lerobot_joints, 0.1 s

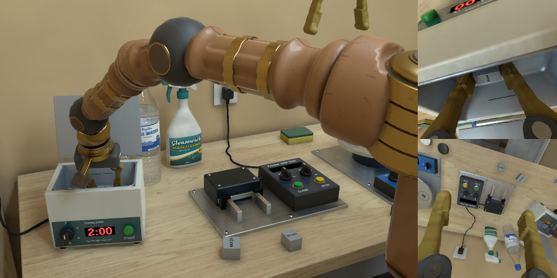R joints 150 -9 45 75 -16 -78 47, 429 45 1360, 0 0 -100, 0 100 0, 100. L joints 99 26 -2 44 16 -42 -57, 629 461 1003, 29 -11 -95, 34 94 0, 34. Torso joints 576. Camera -228 579 1483, 85 -36 -39, -39 -92 0
{"right_j1.pos": 150.4, "right_j2.pos": -9.1, "right_j3.pos": 45.3, "right_j4.pos": 74.6, "right_j5.pos": -15.9, "right_j6.pos": -78.0, "right_j7.pos": 47.3, "right_grip.pos": 100, "left_j1.pos": 99.3, "left_j2.pos": 25.5, "left_j3.pos": -1.5, "left_j4.pos": 44.3, "left_j5.pos": 16.2, "left_j6.pos": -41.8, "left_j7.pos": -56.6, "left_grip.pos": 34, "t1.pos": 576.1}

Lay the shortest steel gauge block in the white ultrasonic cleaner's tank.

{"right_j1.pos": 150.3, "right_j2.pos": -9.1, "right_j3.pos": 45.3, "right_j4.pos": 74.5, "right_j5.pos": -15.9, "right_j6.pos": -78.0, "right_j7.pos": 47.3, "right_grip.pos": 100, "left_j1.pos": 98.8, "left_j2.pos": 25.6, "left_j3.pos": -1.3, "left_j4.pos": 43.6, "left_j5.pos": 16.3, "left_j6.pos": -41.9, "left_j7.pos": -56.8, "left_grip.pos": 45, "t1.pos": 576.1}
